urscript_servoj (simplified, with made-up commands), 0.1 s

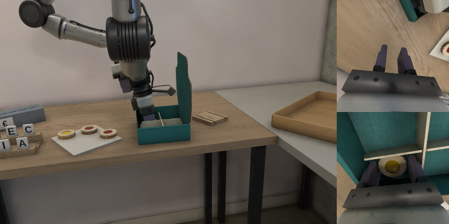R joints -2 3 -71 73 -11 -69 89, 164 45 820, 16 -5 -99, -25 -97 0, 64. L joints -37 22 -19 114 13 -61 -37, 138 195 914, 11 -20 -97, -87 -49 0, 26. Torso joints 652. Base. Camera -139 -894 1181, 35 88 -32, 92 -39 -4
right: servoj([-0.0270, 0.0538, -1.2346, 1.2722, -0.1926, -1.2090, 1.5595])
right: rq_move(81)
left: servoj([-0.6517, 0.3781, -0.3375, 1.9934, 0.2244, -1.0703, -0.6396])
left: rq_move(183)
set_torso([0.652])
set_base([0.000, 0.000, 0.0000])

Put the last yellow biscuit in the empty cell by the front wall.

right: servoj([-0.0318, 0.0878, -1.2464, 1.4050, -0.1808, -1.3077, 1.5509])
left: servoj([-0.6525, 0.3787, -0.3372, 1.9937, 0.2248, -1.0696, -0.6396])
